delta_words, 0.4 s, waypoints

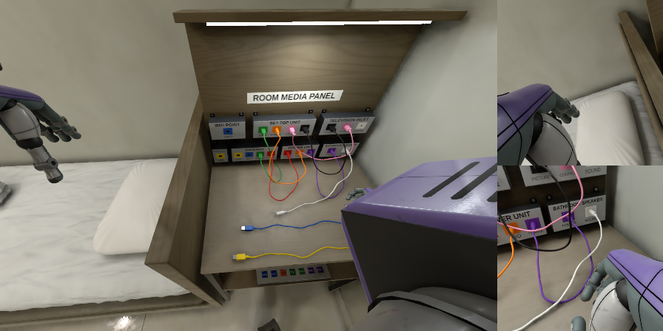R 343 517 316, -54 80 25, 52 8 85, 12, tips 17 28 106, 17 67 108, 7 44 74, -10 41 66. L -320 189 216, 0 100 0, 45 0 -89, 96, tips 15 12 123, 21 -106 124, 4 -106 125, -13 -107 122. Base. Head -27 46. Camera 1376, 0 72 70, 100 0 0

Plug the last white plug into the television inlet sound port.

R left 79 down 14 near 65 tipaway 4 ccw 25 tipright 3 open 1t500500500i500500500m500500500r500500499 L right 0
